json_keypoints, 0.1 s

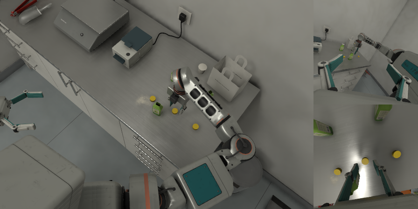R 508 -453 61, 0 0 -100, -72 -69 0, 54. L 417 96 309, 0 -100 -7, -96 -2 28, 144. Camera -13 -268 1175, 44 -7 -90, -9 -100 4
{"right": {"points": [508.0, -452.5, 180.8, 534.7, -427.2, 60.7, 481.3, -478.4, 60.9]}, "left": {"points": [416.9, 215.5, 317.4, 338.6, 93.9, 331.7, 496.2, 97.7, 286.4]}}

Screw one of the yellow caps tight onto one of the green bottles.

{"right": {"points": [508.3, -452.1, 165.1, 535.7, -426.0, 45.3, 482.3, -477.3, 44.8]}}
